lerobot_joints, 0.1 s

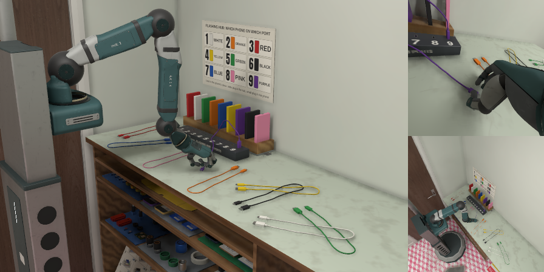R joints 21 61 123 -46 34, 505 -139 11, 27 26 -93, 67 -74 -1, 8, tips 17 31 106, 18 63 108, 7 44 74. Torso joints 741. Base. Camera -550 -1573 732, 56 76 -32, 80 -60 -1
{"j1.pos": 21.2, "j2.pos": 61.1, "j3.pos": 123.4, "j4.pos": -46.1, "j5.pos": 34.2, "grip.pos": 8, "thumb_x.pos": 17.4, "thumb_y.pos": 30.5, "thumb_z.pos": 106.2, "index_x.pos": 17.7, "index_y.pos": 63.1, "index_z.pos": 107.6, "middle_x.pos": 6.6, "middle_y.pos": 43.9, "middle_z.pos": 74.0, "t1.pos": 741.3, "forward.pos": 0.0, "left.pos": 0.0, "turn_left.pos": 0.0}

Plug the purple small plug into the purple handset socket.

{"j1.pos": 20.5, "j2.pos": 63.3, "j3.pos": 121.8, "j4.pos": -46.9, "j5.pos": 35.5, "grip.pos": 8, "thumb_x.pos": 17.3, "thumb_y.pos": 31.0, "thumb_z.pos": 106.7, "index_x.pos": 17.6, "index_y.pos": 63.0, "index_z.pos": 107.6, "middle_x.pos": 6.5, "middle_y.pos": 44.0, "middle_z.pos": 74.2, "t1.pos": 741.3, "forward.pos": 0.0, "left.pos": 0.0, "turn_left.pos": 0.0}
